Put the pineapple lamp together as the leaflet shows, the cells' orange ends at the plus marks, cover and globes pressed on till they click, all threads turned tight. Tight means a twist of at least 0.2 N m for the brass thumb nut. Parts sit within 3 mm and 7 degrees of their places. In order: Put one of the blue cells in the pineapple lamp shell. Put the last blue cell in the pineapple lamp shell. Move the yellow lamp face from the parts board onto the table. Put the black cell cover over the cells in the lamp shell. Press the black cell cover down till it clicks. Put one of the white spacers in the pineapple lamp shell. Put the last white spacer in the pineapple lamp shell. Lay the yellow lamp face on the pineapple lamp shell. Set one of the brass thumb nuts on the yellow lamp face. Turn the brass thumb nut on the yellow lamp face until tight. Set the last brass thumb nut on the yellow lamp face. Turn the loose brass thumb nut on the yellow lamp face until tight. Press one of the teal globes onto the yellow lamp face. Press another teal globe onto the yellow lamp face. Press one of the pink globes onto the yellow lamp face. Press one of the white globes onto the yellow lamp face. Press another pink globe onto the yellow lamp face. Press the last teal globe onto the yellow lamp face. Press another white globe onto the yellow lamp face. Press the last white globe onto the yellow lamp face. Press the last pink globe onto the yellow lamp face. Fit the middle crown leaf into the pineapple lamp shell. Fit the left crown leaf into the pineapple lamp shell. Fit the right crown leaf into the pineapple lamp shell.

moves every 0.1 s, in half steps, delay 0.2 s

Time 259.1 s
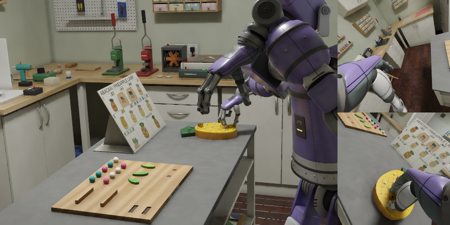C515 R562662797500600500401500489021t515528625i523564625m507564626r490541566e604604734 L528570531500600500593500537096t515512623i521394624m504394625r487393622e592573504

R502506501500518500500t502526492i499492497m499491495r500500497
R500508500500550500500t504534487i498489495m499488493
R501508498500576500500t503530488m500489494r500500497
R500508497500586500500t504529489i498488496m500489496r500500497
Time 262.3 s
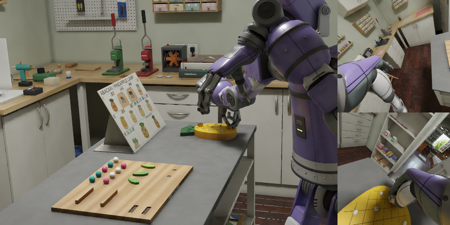C515 R562663797500600500600500493001t518542622i523558624m506559625r490543556e564613729 L528570531500600500593500537096t515512623i521394624m504394625r487393622e592573504

R501482498t499485501m500509500r500498507
Rt500494500i500504500
R500498500
hold
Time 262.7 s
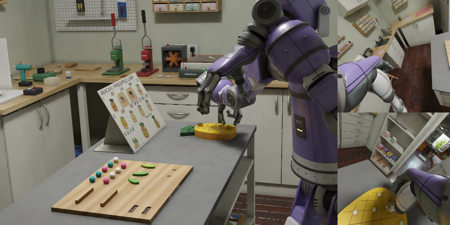C515 R561659797500600501600500493037t515521624i523573625m506572625r490540565e564613729 L528570531500600500593500537096t515512623i521394624m504394625r487393622e592573504

hold
R496498486t500504500i500499500m500499500
R493496477t500508499i500497499m500497499r500501498e477526471
R495510478t500502500i500499500m500499500r500501500e469524471
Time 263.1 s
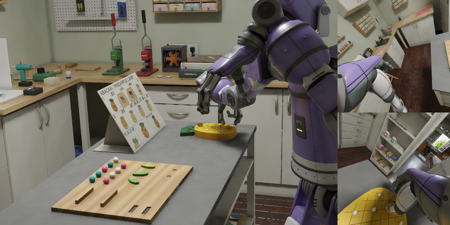C515 R561659797500600500600500493037t515521624i524573625m506573625r490540566e564613729 L528570531500600500593500537096t515512623i521394624m504394625r487393622e592573504

R497524488t500498500
R498520496i500500501r500500501
R500508500
hold
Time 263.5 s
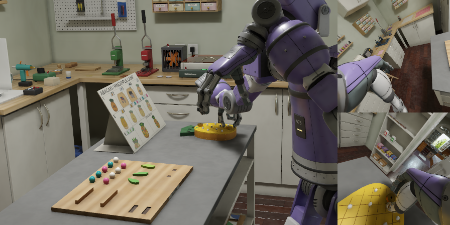C515 R560662793500600500600500493033t515523624i524572625m506571625r490541566e561618724 L528570531500600500593500537096t515512623i521394624m504394625r487393622e592573505

hold
R500500500
hold
R500500500500496500500t500501500i500498499
R500500500498490499500t500507499i500495499m500497499r500500499
R500500500498470499500t500501500i500498500m500499500r500499500
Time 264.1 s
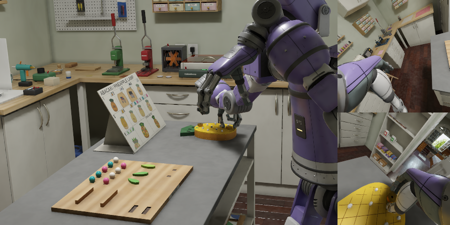C515 R560662793500600500600500493034t515522624i524571626m506572625r490541566e561618724 L528570531500600500593500537096t515512623i521394624m504394625r487393622e592573505

R500500500499438502500t500506499i500497499m500497499r500500499
R501500498499434502500t500498501i500502501m500500501r500500501
R501500498500460500500
Ri500502501
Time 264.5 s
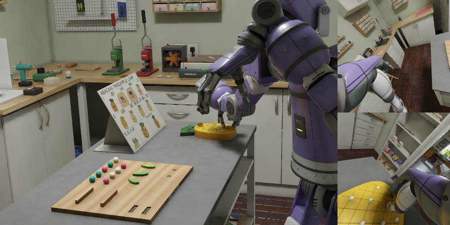C515 R560662794500600500600500508028t515526624i524568625m506570625r490540566e565623721 L528570531500600500593500537096t515512623i521394624m504394625r487393622e592573505

hold
hold
Rt500506500i500493500m500494500
R500500500
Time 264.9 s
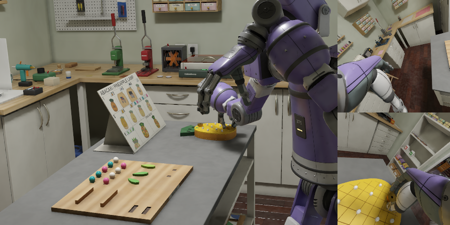C515 R560662793500600500595500532030t515524625i524570626m506570626r490540567e568626718 L528570531500600500593500537096t515512623i521394624m504394625r487393622e592573505

R499502502t500506500i500493500m500494500
Rt500501499i500497499m500499499
R500502500t501510497i499494498m500496498r500500498
R500504500t502520493i498490496m499492496r500500497
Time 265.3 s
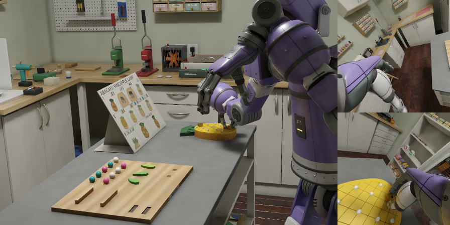C515 R560662793500600500595500532020t515528625i524563626m506564626r490540567e568626718 L528570531500600500593500537096t515512623i521394624m504394625r487393622e592573505

R500508500502512501500t503526490i498487495m499488495r500500497
R500510500502534501500t503527490i498487495m499488495r500500497
R501510498500550500500t504530487i498485494m500486494r500500497
R503508500498556499500r500500497
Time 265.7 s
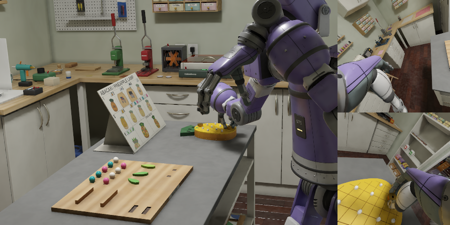C515 R560663794500600500596500530016t515531624i524561625m506563624r490540564e567626718 L528570531500600500593500537096t515512623i521394624m504394625r487393622e592573505

R501508498498546499500t507529488i497486495r500500497
Rt509528489i496488496r500501497
R501506498500508500500t510526490i497489496m499487495r500501497
Rt511524491i497490496m499488495
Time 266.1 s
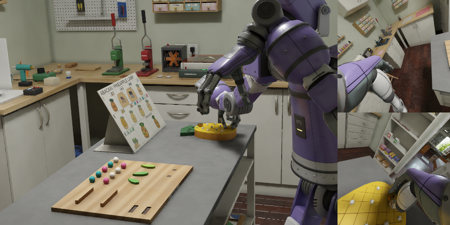C515 R560663794500600501600500496014t510532623i525559624m506563624r490541560e560618724 L528570531500600500593500537096t515512623i521394624m504394625r487393622e592573505

Rt512523492i497490497r500501498
R500502500500496500500t506512497i498495499m500494498r500501500
R502506497497492500500t499500500i500499500m501500500r500500501
R502508497497468500500t499499500i500501500m500501500
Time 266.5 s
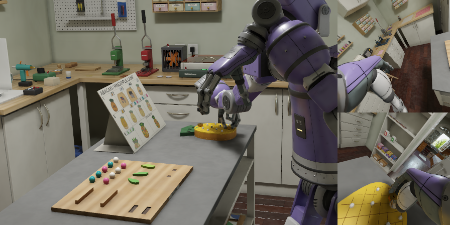C515 R560663794500600501600500493015t510532623i524560625m506563625r490542557e560617724 L528570531500600500593500537096t515512623i521394624m504394625r487393622e592573504

R501506496499430502500t500499500i500502500m500501500
R501502496499398502500t500499500i500502500m500502500
R501502496499386502500t500499500i500503500m500502500
R501500498500386500500t502496500i500506500m500504500r500499503e606546453
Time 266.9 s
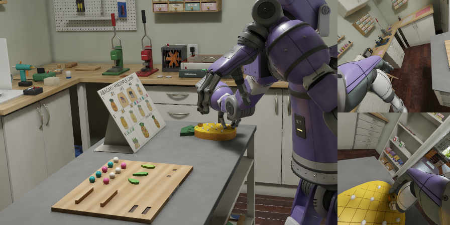C515 R560663794499600500598500518020t510529624i524561625m506565625r490542558e565624720 L528570531500600500593500537096t515512623i521394624m504394625r487393622e592573505

R501500498500386500500t504496500i500507500m500503500r500499505
R501498498500382500500i499507500r500499506
R500496497500386503500t503499500i499504500r500499505
R500496497500384503500
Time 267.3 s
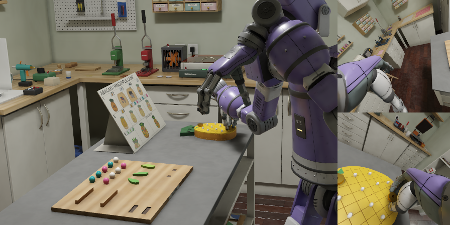C515 R560663793500600499555501584028t512525624i524567625m506569625r490541561e585634710 L528570531500600500593500537096t515512623i521394624m504394625r487393622e592573505

R501496498500382503500i500499500
R503496500500408503500i500498500
R502496501500452503500
hold
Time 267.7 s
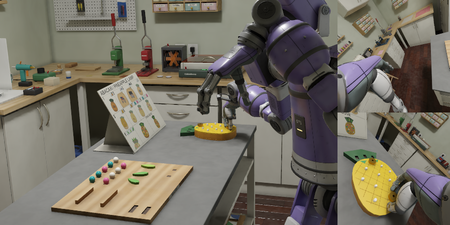C515 R560663793501600499487501599031t514524624i523571625m506569625r490540565e605631708 L528570531500600500593500537096t515512623i521394624m504394625r487393622e592573505

hold
R502498501r500500501
R502498501502500501500t501504500i500496500m500496500
R501498506503500500500t501509500i500491500
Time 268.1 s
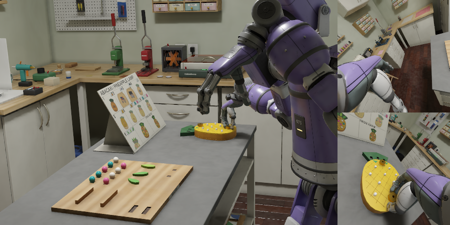C515 R560662793500600499457501590030t514524624i523569625m506569625r490540565e609628710 L528570531500600500593500537096t515512623i521394624m504394625r487393622e592573505

R499498504503500500500i500496500m500496500
Rt500502500i500496500m500496500
R499502502t500498500i500501500m500496500
R499506502t500501500m500498500
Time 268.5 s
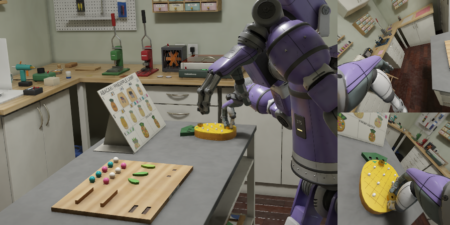C515 R560662793500600500457500590021t515528624i523564625m506566625r490540566e609628710 L528570531500600500593500537096t515512623i521394624m504394625r487393622e592573505

R500508500500514500500t501515496i499494498m500496498r500501498
R500510500500542500500t503529490i498487496m500491496r500500497
R499508502500566500500t503529489m500490495r500500497
R499508502500574500500t504530488i498488496m499488495r500500497
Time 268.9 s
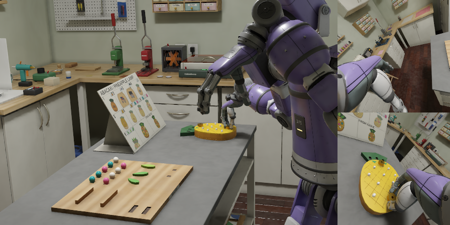C515 R560662794500600500457499591021t515527625i523564625m506563625r490540566e609629709 L528570531500600500593500537096t515512623i521394624m504394625r487393622e592573505

R500508503500560500500t507532486i498487495m499486493r500500497
R502506501498532499500t510532486m499485493r500500497
R503506502t512530488i498489496m500486494r500501497
Rt513528488i498490496m500487494r500501497
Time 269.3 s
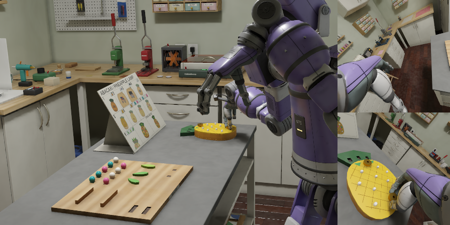C515 R559663793499600501503499600015t509531623i523560624m506563624r490540562e598634707 L528570531500600500593500537096t515512623i521394624m504394625r487393622e592573504

Rt514527490i498491497m500488495r500501497
R503506502500508500500t514525491i498492497m499489495
R503508502500522500500t514524492m499489496r500501498
R503508502500532500500t513523492i498493498m500490496
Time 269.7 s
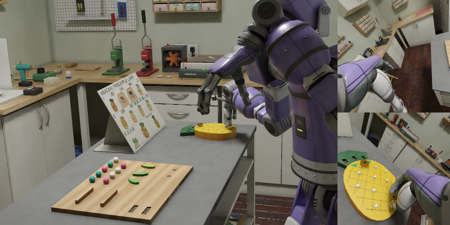C515 R559663793500600500507500600015t509531623i524560624m506563624r490541558e597634707 L528570531500600500593500537096t515512623i521394624m504394625r487393622e592573505

R503508502498536499500t512523492r500501499
R503508502498530499500t512522492
Rr500501500
Rt514523492
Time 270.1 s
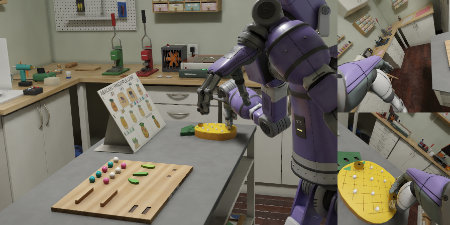C515 R559663794499600501525499597016t511531624i524560624m506563624r490542556e592635707 L528570531500600500593500537096t515512623i521394624m504394625r487393622e592573505

hold
hold
R502502501500490500500t508512497i499496499m499495498
R502500501498480499500t499500500i500499500m500499500
R503498500498470499500t500499500i500501500m500501500
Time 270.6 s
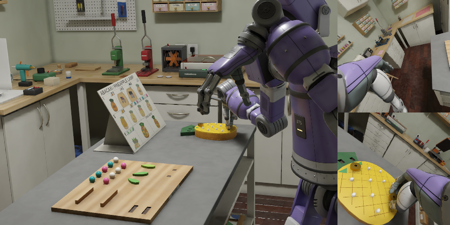C515 R560663794499600501530499595016t511530624i524560624m507563624r490543556e591635708 L528570531500600500593500537096t515512623i521394624m504394625r487393622e592573505

R503494500500468500500t500499500i500502500m500502500
R503494500500478500500t500499500i500503500m500502500
Rt500498500i500503500m500503500
R500498500500498500500t502493500i500508500m500506500r500498504
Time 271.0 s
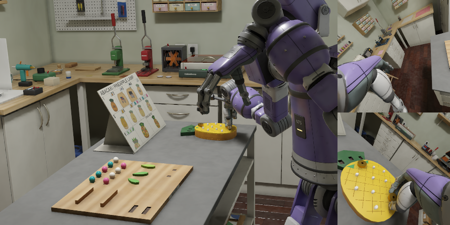C515 R560663794500600500512500599020t511528624i525562625m506565625r490543556e596634707 L528570531500600500593500537096t515512623i521394624m504394625r487393622e592573505

Rt503494500i499508500m500504500r500497506
Rt503497500m500503500r500497507
Rt502499500r500499505
R500488500t502500500r500500504
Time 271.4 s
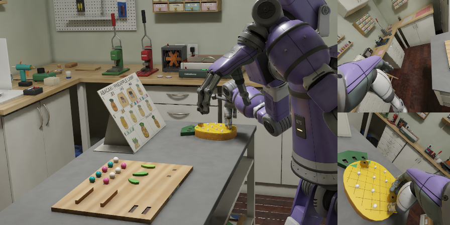C515 R560662794500600500508500600032t512523624i524569625m506570625r490541559e597634707 L528570531500600500593500537096t515512623i521394624m504394625r487393622e592573505

R500474500i500500501m500500501
R499462502
R499462502
R500472500
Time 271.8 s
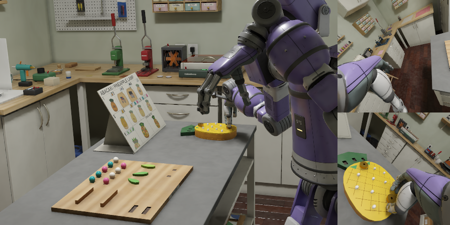C515 R560660794500600500508500600034t515522624i524572625m506571625r490540565e597633708 L528570531500600500593500537096t515512623i521394624m504394625r487393622e592573505

hold
R500498500
hold
hold
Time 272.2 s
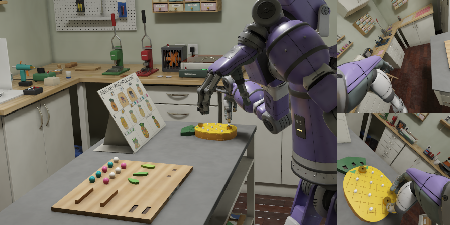C515 R560654794500600500508500600034t515522624i524571626m506571626r490540566e597632710 L528570531500600500593500537096t515512623i521394624m504394625r487393622e592573505

Rt500498501i500503501m500499499
Rt500490502i498513502m499487491
Rt500478501i496524500m499478475
Rt500472499i494527498m500476461
Rt500477497i494520496m499487464
Rm501495480
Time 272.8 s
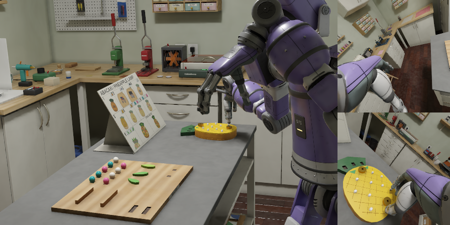C515 R560654794500600500508500600045t515511626i522586628m506557614r490540566e597632710 L528570531500600500593500537096t515512623i521394624m504394625r487393622e592573505

Ri497504499m501498492
Rm501500495
hold
Rt500504501i500499500
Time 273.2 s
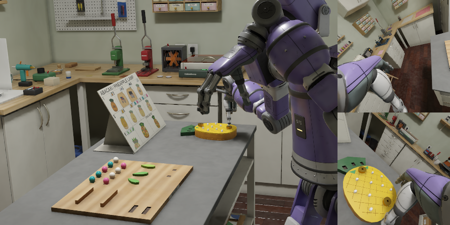C515 R560654794500600500508500600071t515489623i516606624m506543579r490540566e597632710 L528570531500600500593500537096t515512623i521394624m504394625r487393622e592573505

R487500490500496500500t500511501i500495501
R473500476500490500500t500516501i500490501
R446500452500480500500t500513500i500490500
R422500434500470500500t500512500
